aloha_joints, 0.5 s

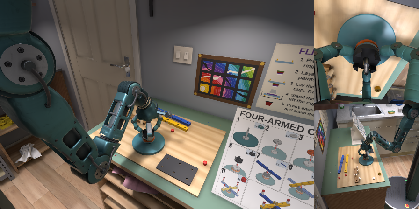R joints -24 8 126 -14 -96 -164, 420 125 69, 0 0 -100, -100 -4 0, 56, tips 0 -36 140, 31 18 141, -32 18 141. Torso joints 661. Base. Camera 115 -361 547, 51 70 -50, 80 -59 -1
[-0.425, 0.142, 2.200, -0.243, -1.675, -2.866, 0.38, 0.000, -0.036, 0.140, 0.031, 0.018, 0.141, -0.032, 0.018, 0.141, 0.661, 0.000, 0.000, 0.000]

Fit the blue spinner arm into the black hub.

[-0.425, 0.192, 2.250, -0.246, -1.772, -2.890, 0.39, 0.000, -0.038, 0.142, 0.033, 0.019, 0.143, -0.033, 0.019, 0.142, 0.661, 0.000, 0.000, 0.000]
